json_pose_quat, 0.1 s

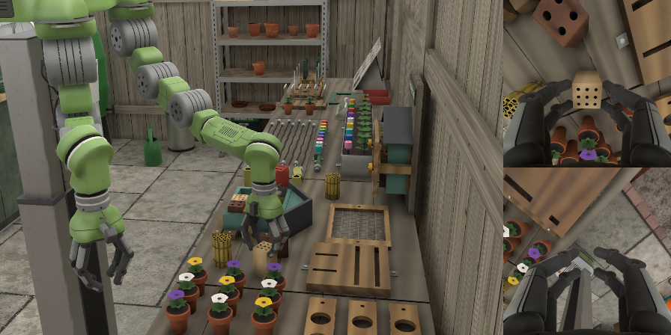R 293 -574 208, 1 1 -100, -71 -70 -1, 20, tips 19 -18 147, 18 18 147, -18 18 146, -18 -18 147. L 534 -183 81, 0 0 -100, 88 -47 0, 44, tips 18 30 147, 18 -30 147, -18 -30 147, -18 29 147. Base. Camera 753 -1432 771, -18 92 -35, 98 18 -3
{"right": {"position": [0.293, -0.574, 0.208], "rotation": [0.004, -0.923, 0.384, -0.002], "gripper": 0.020, "thumb": [0.019, -0.018, 0.147], "index": [0.018, 0.018, 0.147], "middle": [-0.018, 0.018, 0.146], "ring": [-0.018, -0.018, 0.147]}, "left": {"position": [0.534, -0.183, 0.081], "rotation": [0.001, -0.858, -0.514, 0.000], "gripper": 0.044, "thumb": [0.018, 0.030, 0.147], "index": [0.018, -0.030, 0.147], "middle": [-0.018, -0.030, 0.147], "ring": [-0.018, 0.029, 0.147]}, "base": [0.000, 0.000, 0.000]}

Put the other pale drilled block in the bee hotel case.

{"right": {"middle": [-0.018, 0.018, 0.147]}, "left": {"gripper": 0.025, "thumb": [0.018, 0.019, 0.144], "index": [0.018, -0.014, 0.142], "middle": [-0.018, -0.012, 0.142], "ring": [-0.018, 0.012, 0.142]}}
